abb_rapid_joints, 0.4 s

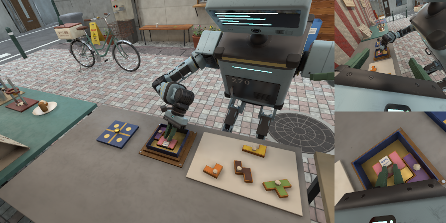R joints 81 44 -54 121 -149 97 69, 557 -237 42, 59 -13 -80, -22 -97 -1, 17. L joints 53 67 18 131 -39 67 -54, 338 225 347, 11 -97 -23, -90 0 -43, 110. Torso joints 346. Camera 1006 155 651, -61 -51 -61, -57 81 -11
T_ROB_R: MoveAbsJ [80.7,43.6,-54.0,120.7,-148.6,96.6,69.3], vmax, fine, tool0;
T_ROB_R: g_MoveTo 16.6;
T_ROB_L: MoveAbsJ [52.5,67.4,18.1,131.4,-39.3,66.5,-54.5], vmax, fine, tool0;
T_ROB_L: g_MoveTo 110.0;
Set_torso [346.2];

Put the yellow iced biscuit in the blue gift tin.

T_ROB_R: g_MoveTo 31.6;
